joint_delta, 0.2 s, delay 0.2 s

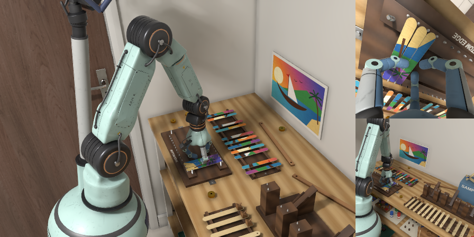R joints -23 17 131 -10 23 -59, 305 142 804, 0 0 -100, -2 100 0, 23, tips 0 -22 133, 16 10 132, -16 10 132. Torso joints 201. Base. Camera -3 -901 1691, 19 82 -54, 95 -28 -10

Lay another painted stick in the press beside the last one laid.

R499488498505513496507t500499500i504502500m496503500 B500500500
